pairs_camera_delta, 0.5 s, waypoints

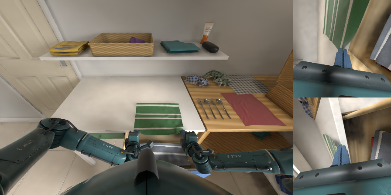R 218 209 615, -1 -23 97, 1 97 23, 1. L -64 206 617, -1 -23 97, 1 97 23, 2. Base. Head 0 43. Camera 1403, 0 -73 -68

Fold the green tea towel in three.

R: position x=+0 y=+10 z=-13 rotation rx=-0.3 ry=+0.4 rz=+0.0 grip=+15 | L: position x=+0 y=+1 z=+0 rotation rx=-0.2 ry=+0.0 rz=-0.1 grip=-2 | base forward=+0 left=+0 turn_left=+0.0 | head pan=+0.1 tilt=-0.2
